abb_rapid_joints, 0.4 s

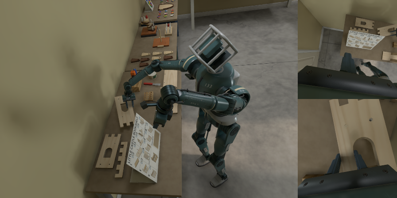R joints 74 56 -97 53 103 -60 92, 549 -485 108, 17 12 -98, 97 -17 15, 40. L joints 137 27 -112 39 125 -101 -19, 565 273 653, 33 -22 -92, -56 -83 -1, 0. Torso joints 496. Base. Camera 725 857 1386, -19 -71 -68, -90 41 -17
T_ROB_R: MoveAbsJ [74.4,55.6,-96.6,52.9,103.1,-59.9,92.4], vmax, fine, tool0;
T_ROB_R: g_MoveTo 39.6;
T_ROB_L: MoveAbsJ [137.1,26.7,-112.1,39.0,124.9,-100.7,-19.4], vmax, fine, tool0;
T_ROB_L: g_MoveTo 0.0;
Set_torso [495.7];
Set_base [0.0,0.0,0.0];

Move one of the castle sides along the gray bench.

T_ROB_R: MoveAbsJ [70.0,58.2,-93.9,53.0,105.9,-52.0,112.9], vmax, fine, tool0;
T_ROB_R: g_MoveTo 0.0;
T_ROB_L: MoveAbsJ [137.2,26.8,-112.1,39.2,124.9,-100.6,-19.4], vmax, fine, tool0;
